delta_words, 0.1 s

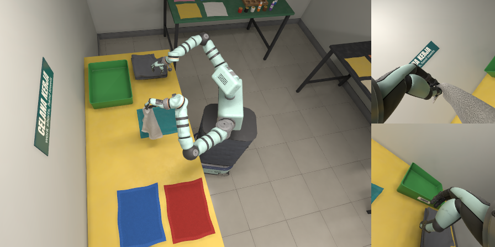R -99 1241 1142, -9 100 2, -98 -9 19, 46, tips 13 10 104, 18 69 105, 3 69 105. L -124 1075 710, -58 82 1, 82 58 -2, 0, tips 14 -32 105, 19 -44 106, 3 -40 105. Base. Camera 1532, 8 87 49, 100 -9 0

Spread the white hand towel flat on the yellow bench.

R right 0 tipaway 0 close 1t500500500i500500500m500500500 L right 0t506457470i495532480m502512492 B500500500
